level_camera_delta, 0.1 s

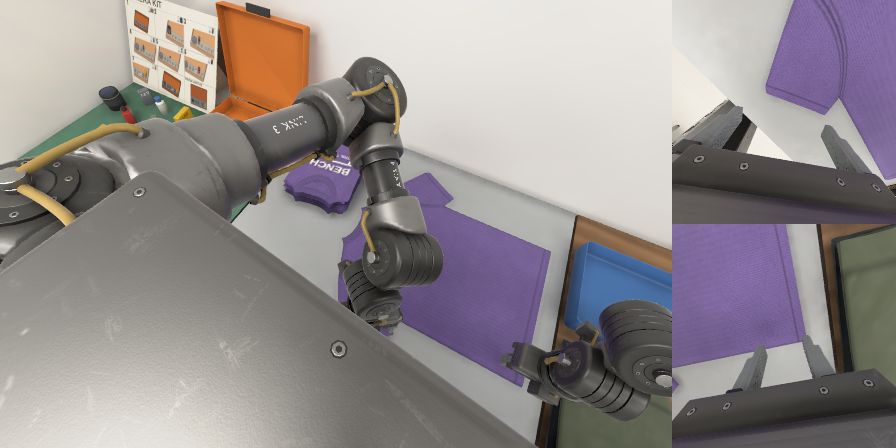R 364 644 57, 9 99 15, 87 0 -49, 50. L 52 635 124, -1 99 -11, 98 3 18, 110. Base. Camera 712, 0 86 52, 100 0 0

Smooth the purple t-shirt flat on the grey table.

R500500500 L499500513509511499500 B500500500
